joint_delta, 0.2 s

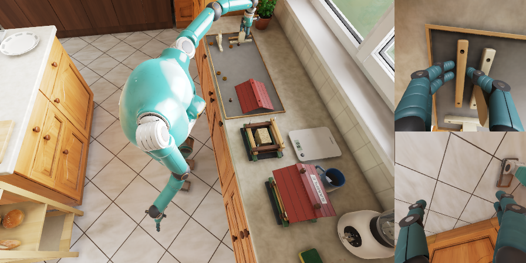R joints 33 1 143 66 164 53 -35, 2 -435 414, 1 0 -100, 0 100 0, 126, tips 0 -75 146, 12 74 147, -12 74 147. L joints 64 93 -74 39 -68 80 -108, 354 763 928, -2 4 -100, 36 -93 -4, 21, tips 0 19 145, 12 -19 146, -12 -19 146. Torso joints 467. Base. Camera 267 -594 1866, -9 49 -86, 98 18 0

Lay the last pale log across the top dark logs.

Ri500500500m500500500 L497498500498502497499503t500502501i500499501m500499501
